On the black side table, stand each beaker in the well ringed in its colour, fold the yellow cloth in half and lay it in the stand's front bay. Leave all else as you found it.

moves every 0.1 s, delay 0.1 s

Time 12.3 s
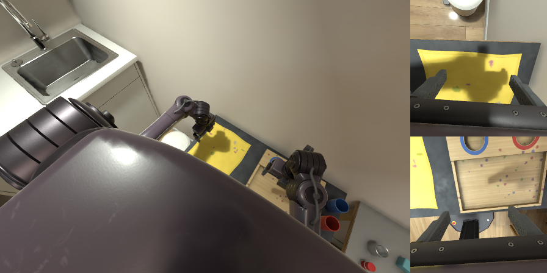C562 R570658286507600501581495442101e548619198 L498686356509599511563486577110e436614292

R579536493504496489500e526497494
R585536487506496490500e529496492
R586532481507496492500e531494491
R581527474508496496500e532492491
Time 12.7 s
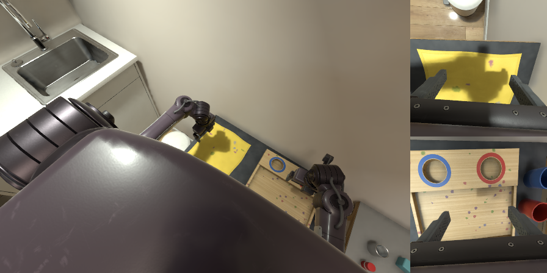C562 R605674282522597508583486446101e559617195 L498686356509599511563486577110e435614292

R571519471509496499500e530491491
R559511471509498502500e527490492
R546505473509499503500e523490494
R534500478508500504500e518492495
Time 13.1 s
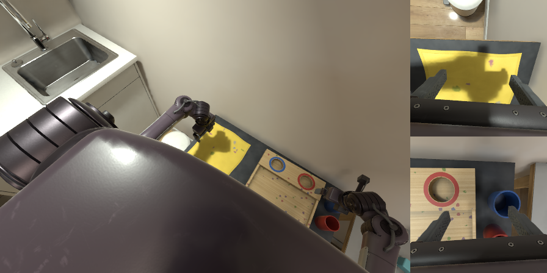C562 R634682271521595522585493448101e571613191 L498686356509599511563486577110e435614292

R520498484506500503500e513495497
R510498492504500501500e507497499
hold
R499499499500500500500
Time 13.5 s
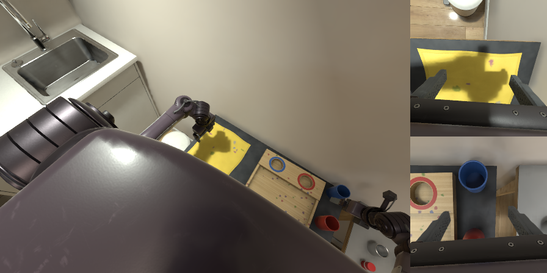C562 R642682265518594530585500448101e574611190 L498686356509599511563486577110e435614292

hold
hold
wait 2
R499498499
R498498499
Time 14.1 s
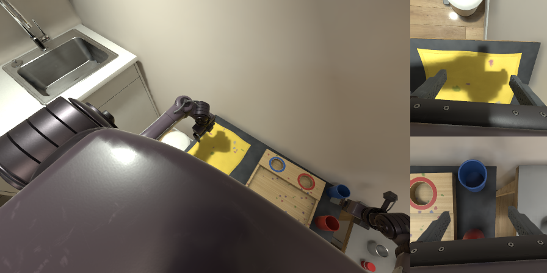C562 R642682265518594529585500448101e574611190 L498686356509599511563486577110e435614292

hold
hold
R503500507500500500496
R507501516
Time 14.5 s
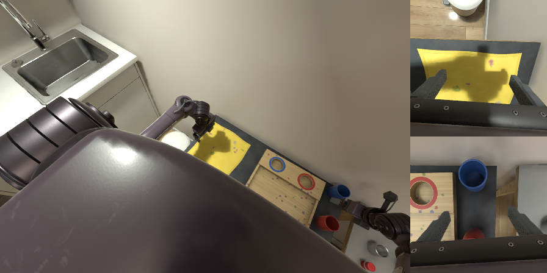C562 R643682266518594529585500448101e575611191 L498686356509599511563486577110e435614292

R511502525500500500494
R514505530
R513511529500500500494
R510518523
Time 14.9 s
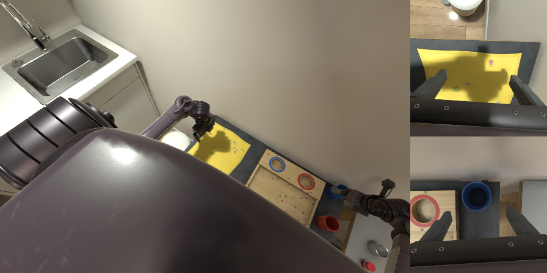C562 R649685278517594529586500448089e581610202 L498686356509599511563486577110e435614292

R507522515500500499495
R505523509
R503519505501500500494
R502513503
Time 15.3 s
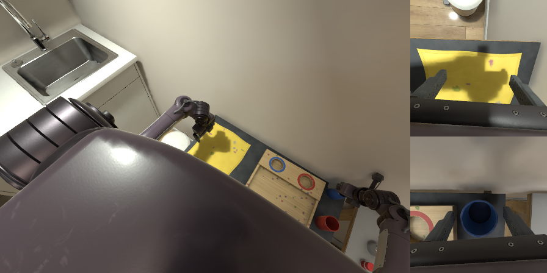C562 R651695283517594529586500448078e585607211 L498686356509599511563486577110e435614291

R500506502500501499494
hold
R499499499500500500494
hold
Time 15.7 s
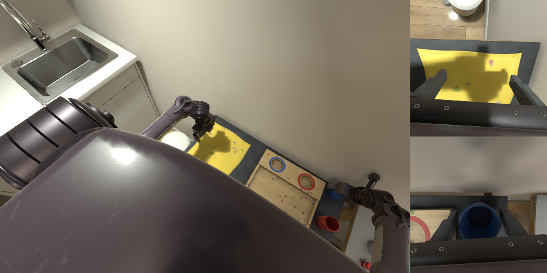C562 R652697284518594529585500448066e585607212 L498686356509599511563486577110e435614291

R499498499500500500494
hold
R499499499500500500494
hold
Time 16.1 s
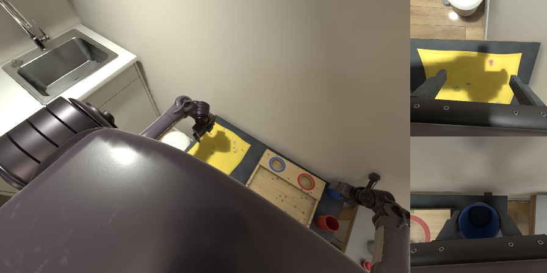C562 R652697284518594529585500448057e585607212 L498686356509599511563486577110e435614292

R499499499500500500494
R499494499
R499486499
R498475500
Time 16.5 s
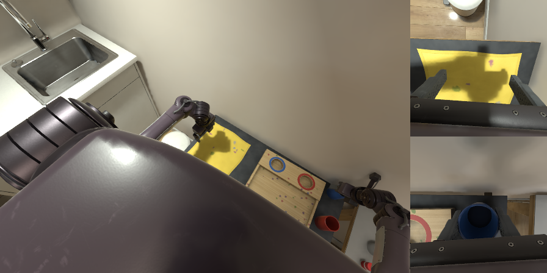C562 R652694284518594529585500448056e584607211 L498686356509599511563486577110e435614291

R496465501
R487465506500498500500
R473473514500495500500
R461485520500493500500
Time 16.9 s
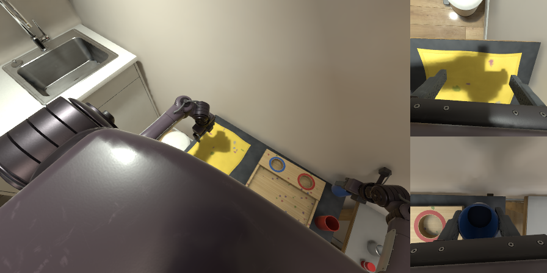C562 R646681287517594530587500451056e581610207 L498686356509599511563486577110e435614292

R456494523500492500500
R455499524500492500500
R456500523500493500500
R456500523501493500500
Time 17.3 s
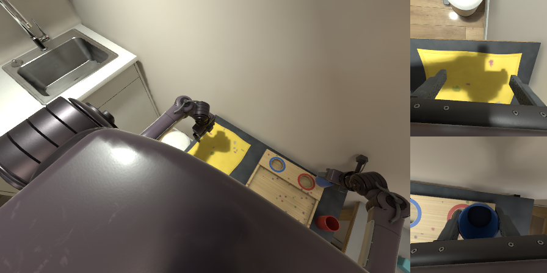C562 R627680298514594531592500461056e575613207 L498686356509599511563486577110e435614291

R456500522501492500500
R456500522500492501500
R456500523500492501500
R456500524500492500500
